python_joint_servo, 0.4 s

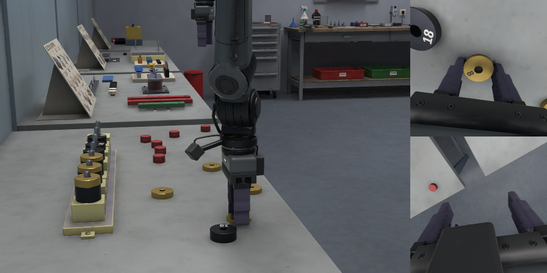R joints -24 117 -13 109 -46 12 117, 348 -535 272, 0 0 -100, 0 -100 0, 94. L joints 40 83 -124 112 -7 -27 -63, 87 437 14, 0 0 -100, 33 -94 0, 47. Torso joints 627. Base. Camera -71 1508 415, 20 -95 -22, -98 -20 -1
right.servo_j([-0.417, 2.047, -0.224, 1.911, -0.799, 0.205, 2.043])
right.gripper.move(0.094)
left.servo_j([0.697, 1.442, -2.163, 1.954, -0.125, -0.477, -1.100])
left.gripper.move(0.047)
torso.move(0.627)
base.move(0.000, 0.000, 0.000)

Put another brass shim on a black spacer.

right.servo_j([-0.418, 2.047, -0.223, 1.910, -0.800, 0.205, 2.043])
left.servo_j([0.779, 1.479, -2.083, 2.044, -0.313, -0.517, -1.024])
left.gripper.move(0.037)
